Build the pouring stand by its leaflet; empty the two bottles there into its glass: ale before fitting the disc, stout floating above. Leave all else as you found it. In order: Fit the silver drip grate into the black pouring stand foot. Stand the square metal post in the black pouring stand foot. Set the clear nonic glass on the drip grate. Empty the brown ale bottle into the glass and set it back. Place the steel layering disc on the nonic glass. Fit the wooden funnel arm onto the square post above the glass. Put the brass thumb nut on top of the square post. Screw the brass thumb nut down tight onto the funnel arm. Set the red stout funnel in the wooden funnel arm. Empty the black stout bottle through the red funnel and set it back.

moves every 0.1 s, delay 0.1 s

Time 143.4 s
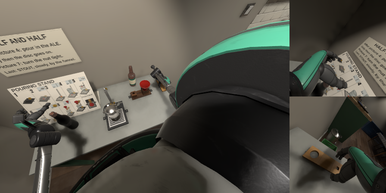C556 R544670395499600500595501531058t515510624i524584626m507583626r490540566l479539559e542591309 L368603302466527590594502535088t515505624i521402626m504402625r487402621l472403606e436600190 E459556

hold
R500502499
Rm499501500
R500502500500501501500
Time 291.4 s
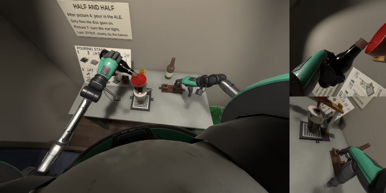C561 R564636338500600499431500573096t515489623i523602625m507604625r490541566l478539559e609574244 L463591352506547588449577462048t517484624i521421626m504420625r487419621l473411609e414595225 E486560

L500497500501500502500
L501496499501500503500
L501496499502500503500
L501496499502500503500
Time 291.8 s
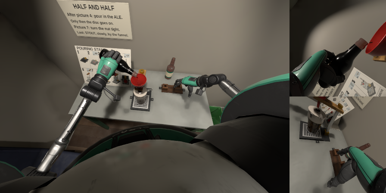C561 R564636338500600499431500573096t515489623i523602625m507604625r490541566l478539559e609574244 L463590352505547588447576462048t517484624i521421626m504420625r487419621l473411609e414595225 E486560

L501497499502500502500
L501496499501500502500
L501497499501500502500
L501496499502500503500
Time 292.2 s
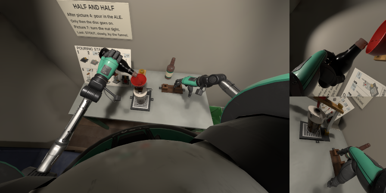C561 R564636338500600499431500573096t515489623i523602625m507604625r490541566l478539559e609574244 L463589352503544590445576464048t517484624i521421626m504420625r487419621l473411609e414595225 E486560

L501497499502500503500
L501496499502500503500
L501497499
L501496499501500502500
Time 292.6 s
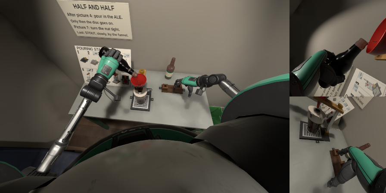C561 R564636338500600499431500573096t515489623i523602625m507604625r490541566l478539559e609574244 L464588352501542591442574466048t517484624i521421626m504420625r487419621l473411609e414595225 E486560

L501497499501500503500
L501496499502500503500
L501496499502500503500
L501496499
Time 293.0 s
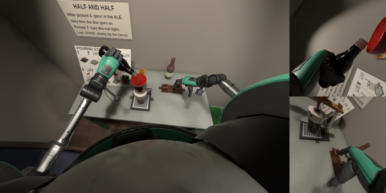C561 R564636338500600499431500573096t515489623i523602625m507604625r490541566l478539559e609574244 L464586352500541591439573468048t517484624i521421626m504420625r487419621l473411609e414595225 E486560

L502496499501500502500
L502497499502500503500
L501497499502500503500
L501497499501500502500
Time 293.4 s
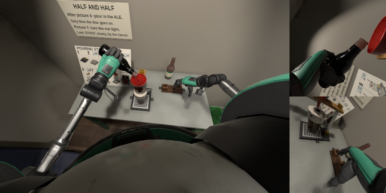C561 R564636338500600499431500573096t515489623i523602625m507604625r490541566l478539559e609574244 L464585351498538592437571469048t517484624i521421626m504420625r487419621l473411609e414595225 E486560

L501496499501500502500
L501496499502500503500
L501497499502500503500
L502497498501500502500
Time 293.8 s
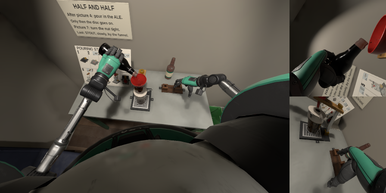C561 R564636338500600499431500573096t515489623i523602625m507604625r490541566l478539559e609574244 L465584351497536593434570471048t517484624i521421626m504420625r487419621l473411609e414595225 E486560

L502497498501500502500
L501497499501500502500
L500497500501500502500
L500497500
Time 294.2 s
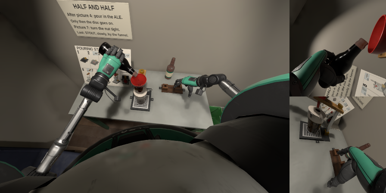C561 R564636338500600499431500573096t515489623i523602625m507604625r490541566l478539559e609574244 L465583351496535594432568472048t517484624i521421626m504420625r487419621l473411609e414595225 E486560

L501498499501500501500
hold
hold
L500498499500500501500
